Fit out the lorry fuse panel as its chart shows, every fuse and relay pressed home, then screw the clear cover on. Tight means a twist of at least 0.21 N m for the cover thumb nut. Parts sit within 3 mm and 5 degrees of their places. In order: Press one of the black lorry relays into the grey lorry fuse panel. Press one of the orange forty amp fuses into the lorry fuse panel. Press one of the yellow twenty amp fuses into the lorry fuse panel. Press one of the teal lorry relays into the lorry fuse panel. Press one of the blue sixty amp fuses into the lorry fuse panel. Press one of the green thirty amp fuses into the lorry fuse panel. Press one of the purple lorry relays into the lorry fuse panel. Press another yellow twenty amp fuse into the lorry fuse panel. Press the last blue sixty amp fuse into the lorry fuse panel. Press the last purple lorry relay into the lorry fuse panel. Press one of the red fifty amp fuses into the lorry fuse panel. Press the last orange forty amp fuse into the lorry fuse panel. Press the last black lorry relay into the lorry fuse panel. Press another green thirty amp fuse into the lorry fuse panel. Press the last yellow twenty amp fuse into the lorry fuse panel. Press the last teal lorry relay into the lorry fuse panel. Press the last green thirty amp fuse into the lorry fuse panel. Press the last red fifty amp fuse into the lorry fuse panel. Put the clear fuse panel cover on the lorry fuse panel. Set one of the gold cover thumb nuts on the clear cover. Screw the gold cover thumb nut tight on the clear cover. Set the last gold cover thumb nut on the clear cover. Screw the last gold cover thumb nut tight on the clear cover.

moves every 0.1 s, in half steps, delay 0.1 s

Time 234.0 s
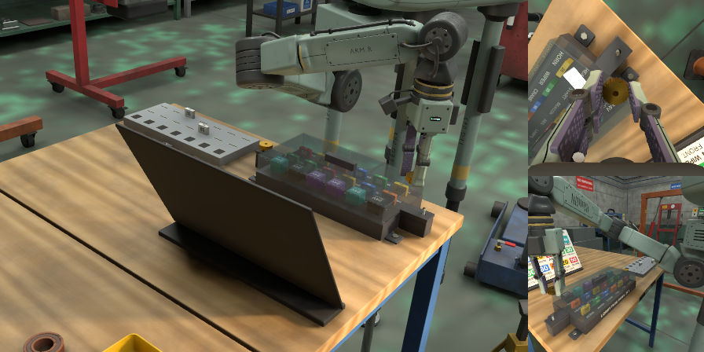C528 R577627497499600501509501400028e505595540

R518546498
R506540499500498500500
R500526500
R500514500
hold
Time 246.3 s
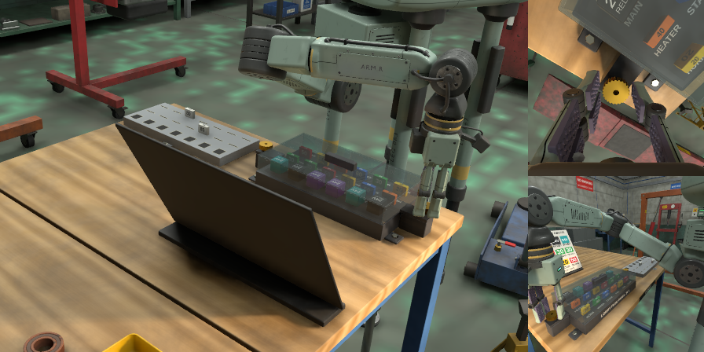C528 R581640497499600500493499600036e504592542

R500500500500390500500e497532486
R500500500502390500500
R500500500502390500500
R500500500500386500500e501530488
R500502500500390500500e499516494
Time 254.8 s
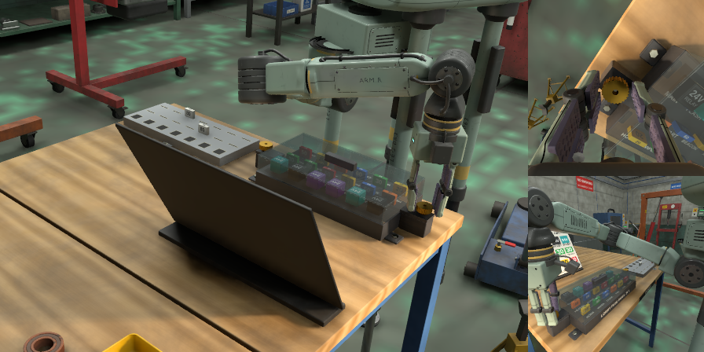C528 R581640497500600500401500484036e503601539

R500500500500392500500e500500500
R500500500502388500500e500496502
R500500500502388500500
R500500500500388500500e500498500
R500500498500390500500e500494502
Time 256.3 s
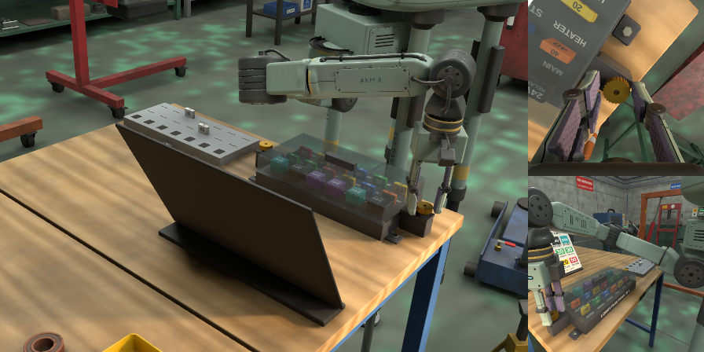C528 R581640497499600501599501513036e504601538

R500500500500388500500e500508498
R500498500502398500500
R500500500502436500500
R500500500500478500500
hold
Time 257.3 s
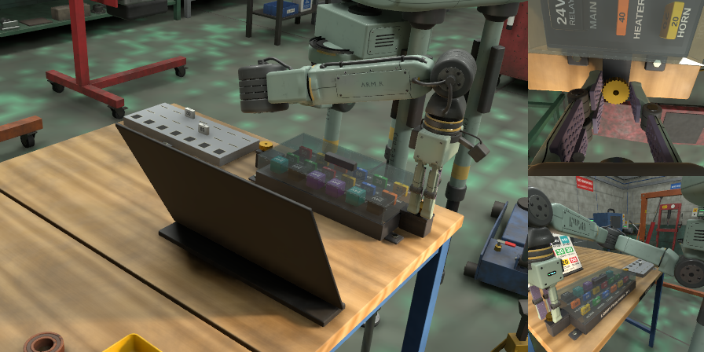C528 R581640497499600501558500581029e504605537

hold
hold
hold
R500500500500508500500e498490504
R500500500500546500500e497482508
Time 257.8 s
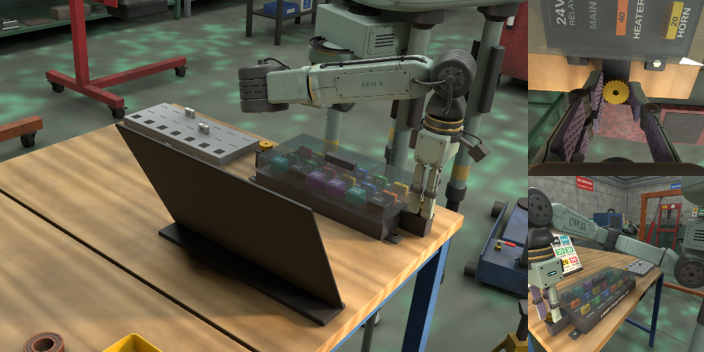C528 R581640497499600501559500581028e504604537

R500500500498588500500
R500500500498606500500e497472512
R498500500498608500500
R498500500498612502500e499466514
R498500500500612502500e501462516
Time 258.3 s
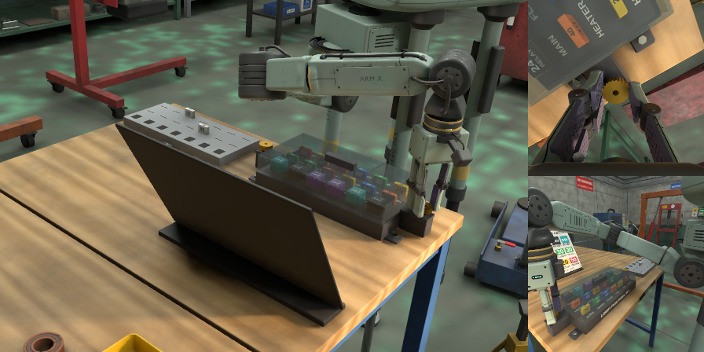C528 R581640497500600501598500520028e504599539

R498500500500612502500
R498500500500610502500e502488504
R498500500500610502500
R498500500500610502500e502496500
R498500500500612502500e502498500
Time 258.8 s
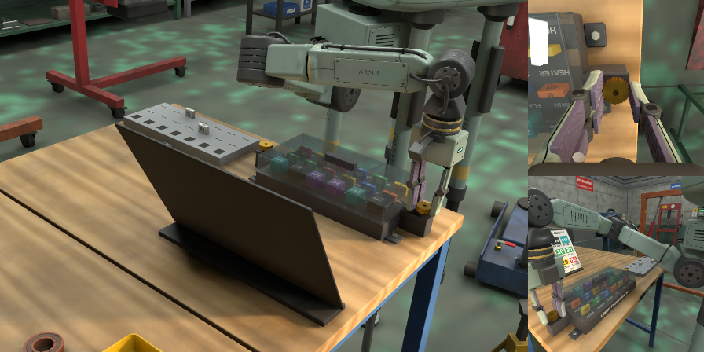C528 R581641497501600501558500419028e503592542

R498500500500610502500e502504498
R498500500500612502500e502502498
R498500500500610502500
R498500500500610502500e502498500
R498500500500612502500e502502498
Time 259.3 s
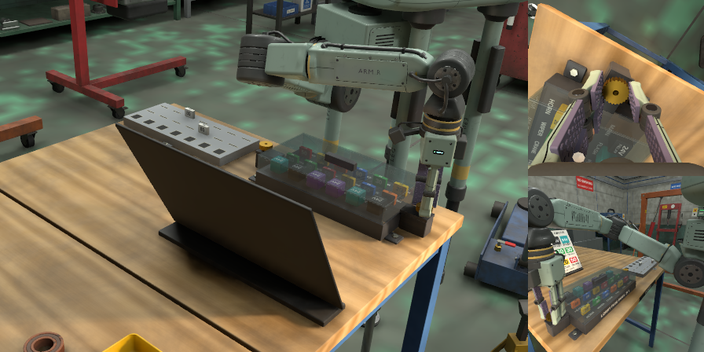C528 R581641497500600500460500408028e503592542

R498500500500612502500e502506496
R500500500500610502500
R500500500500612502500e504500498
R500500500498610502500
R500500500498610502500e500506498
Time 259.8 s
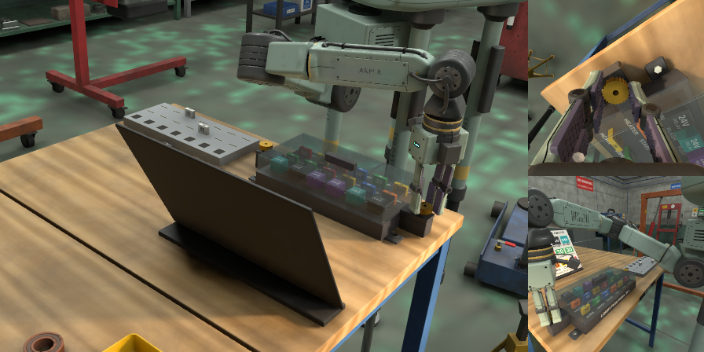C528 R581641497500600500401500489028e504592542

R500500500498612502500
R500500500500612502500e502498500
R500500500500610502500e504498498
R500500500500610502500e502504496
R500500500500612502500e502502498
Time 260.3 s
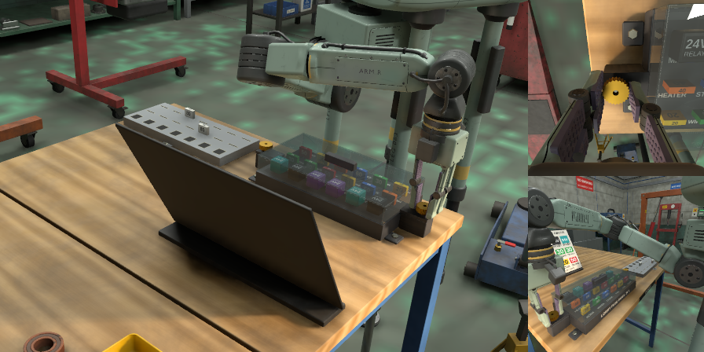C528 R581641497500600500440500580028e504593542

R500500500500612502500
R500500500500604502500
R500500500500566500500
R500500500500522500500
hold
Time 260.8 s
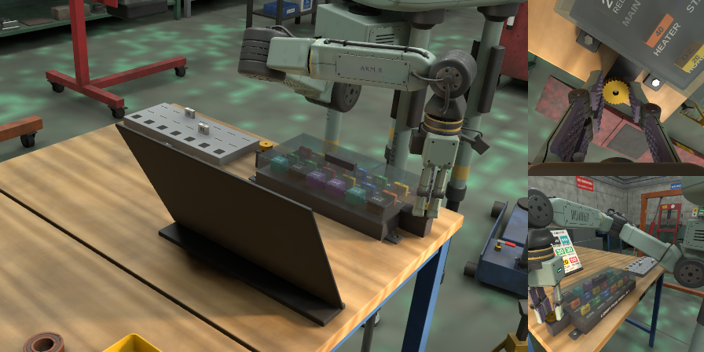C528 R581641497499600501516500599028e504590543

hold
R500500500500500500510
R500500500500500500508
hold
hold
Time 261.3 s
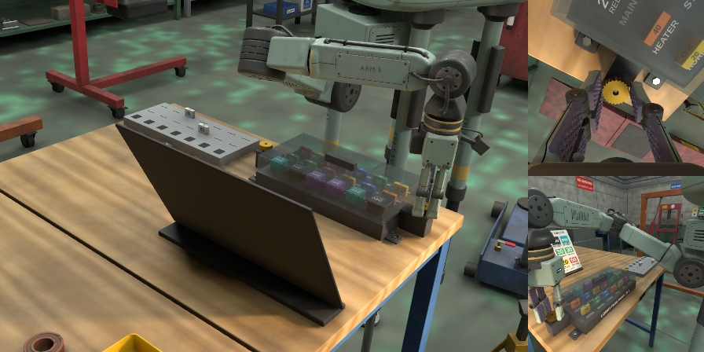C528 R581641497499600501517500599036e504590543

R500500500500492500500
R500500500500456500500e500508496
R500500500500416500500
R500500500500396500500
R500500500500392500500e499532486
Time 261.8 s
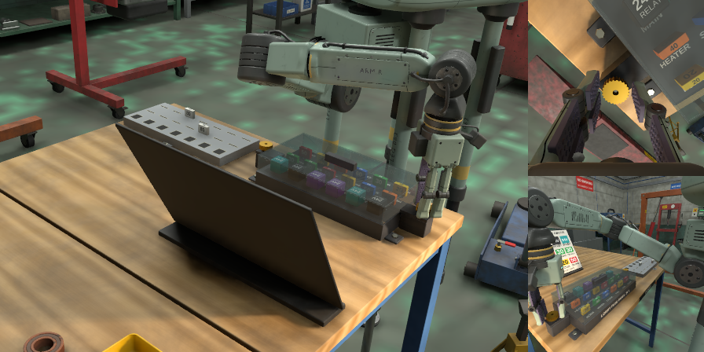C528 R581641497499600500465500594036e504594541

R500500500500392500500
R500500500502392500500
R500500498502390500500e503530486
R500502498500390500500e501518492
R500500500500394500500e500494502
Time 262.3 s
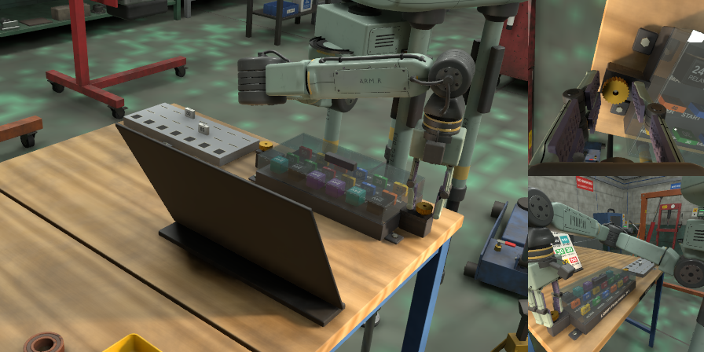C528 R581641497500600500402500519036e504602538

R500500502500394500500
R500500500500394500500e500498500
R500502500500392500500e500492502
R500498500500390500500
R500500500500392500500e500496502
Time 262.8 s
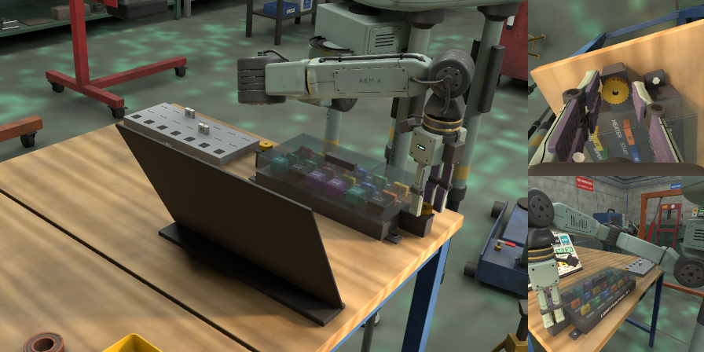C528 R581641497500600500424500435036e503601538

R500502498502394500500e500490504
R500498500500392500500e502502498
R500500500500392500500e500498500
R500500500500392500500e502504498
R500500502502392500500e502498500
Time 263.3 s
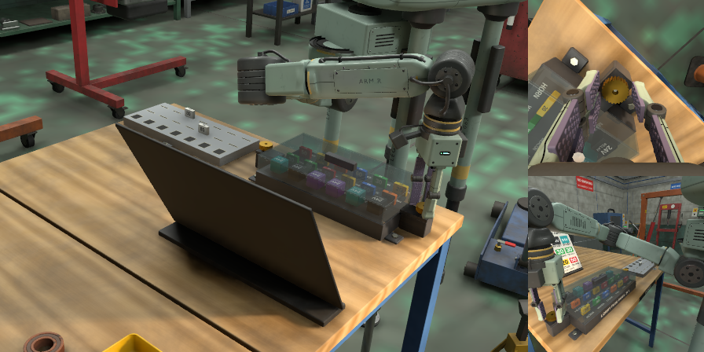C528 R581641497500600500525500403036e504602538

R500500500502392500500e500494502
R500500500500394500500e500506498
R500500500500392500500e498498502
R500500500500390500500e500496502
R500500500500392500500e500506498
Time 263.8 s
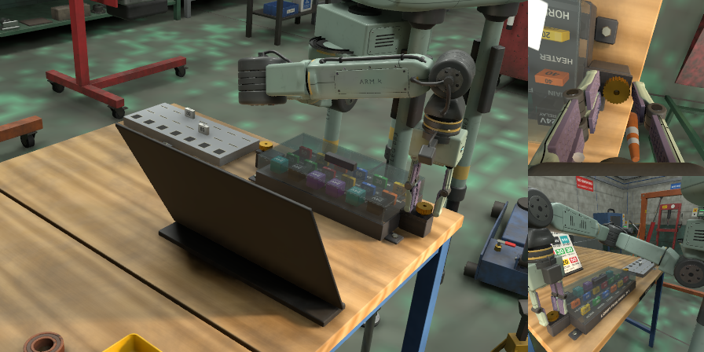C528 R581640497499600501595501469036e504601538

R500502500502392500500e500498500
R500500500502390500500e500500500
R500498500500390500500
R500500500500402498500e501524492
R500500500502438500500
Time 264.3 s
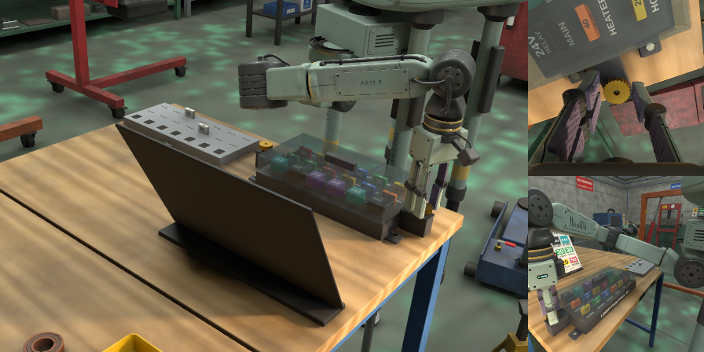C528 R581641497499600501578500563036e504604537

R500500500500478500500
hold
R500500500500500500464
R500500500
hold
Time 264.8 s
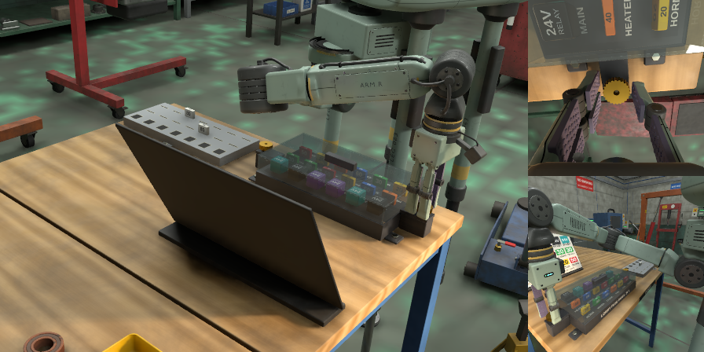C528 R581641497499600501571500571031e504605537

hold
hold
hold
hold
hold
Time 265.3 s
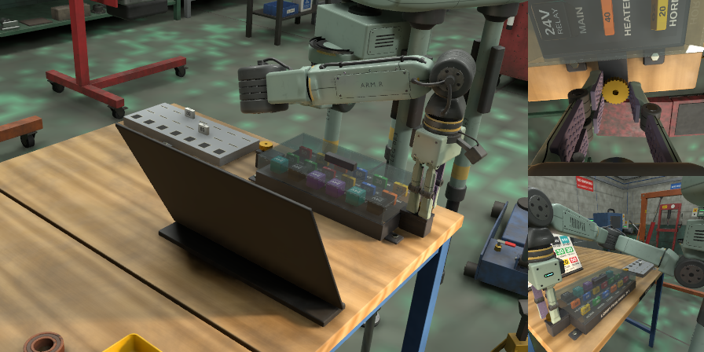C528 R581641497499600501571500571028e504605537

R498500500500508500500
R498500500500544500500
R498500498500584500500e499476508
R498500498500602502500
R498500500500608502500e499468512
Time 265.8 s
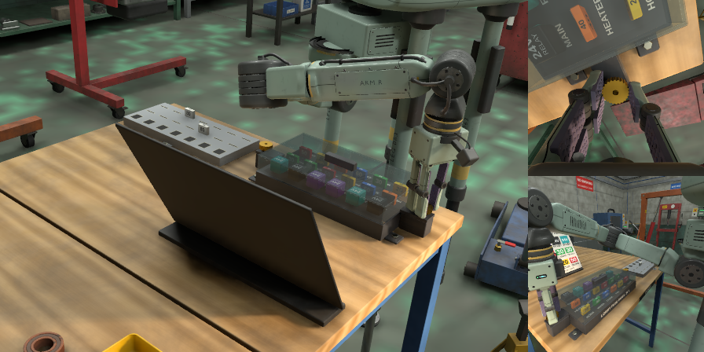C528 R581641497500600501596500527028e504601538

R498500500498608502500
R498500500498608502500e499466514
R498500500500606502500
R498500500500606502500e503464516
R498500500500608502500e503484506
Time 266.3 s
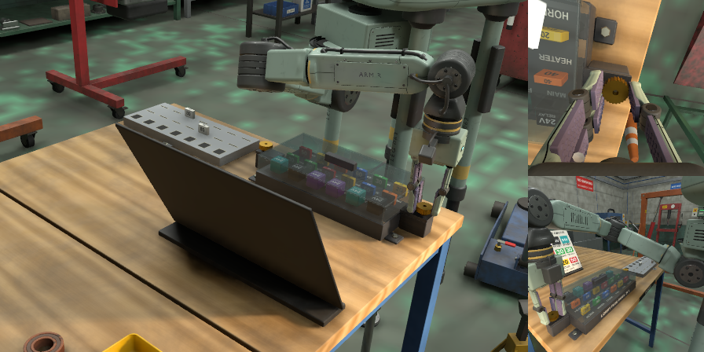C528 R581641497500600501575500434028e504593542

R498500500500606502500
R498500500500606502500e500500500
R498500500500604502500e500502500
R498500500500606502500
R498500500500604502500e502500498
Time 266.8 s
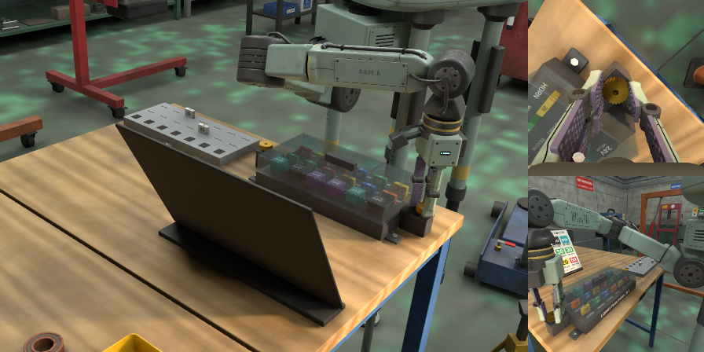C528 R581641497500600500487500401028e503592542

R498500500500606502500
R500500500500608500500e500504498
R500500500500604500500
R500500500500606502500e502500500
R500500500500604502500e500502500
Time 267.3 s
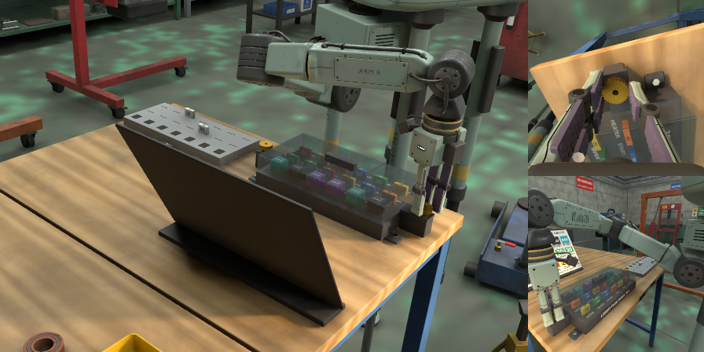C528 R581641497500600500410500456028e504592542

R500500500498606502500e502506496
R500500500498604502500e500502498
R500500500498608502500
R500500500500606502500e502500500
R500500500500608502500
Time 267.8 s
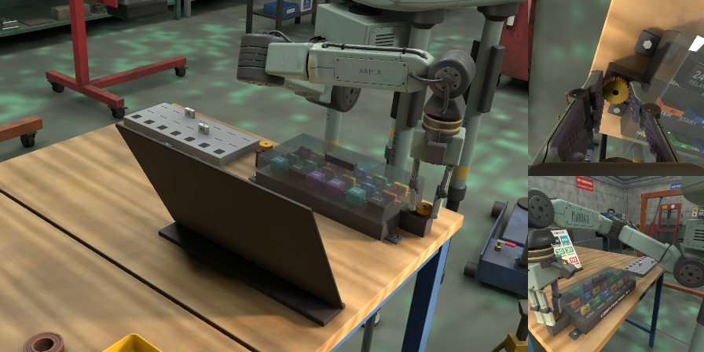C528 R581641497499600500414499551028e504593542

R500500500500608500500e502504496
R500500500498602500500
R498500500500564500500
R498500498500528500500
hold
